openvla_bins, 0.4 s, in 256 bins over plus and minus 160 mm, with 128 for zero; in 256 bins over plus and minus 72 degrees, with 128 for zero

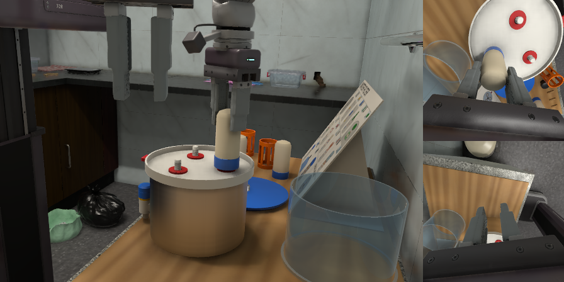R -67 -52 350, -4 96 26, -100 -3 -5, 26. L 30 -35 644, -4 96 27, -57 -24 79, 43. Base. Camera 375, 4 -96 -27

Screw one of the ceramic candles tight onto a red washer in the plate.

128 128 128 128 128 128 69 127 133 130 127 152 135 101 128 128 128
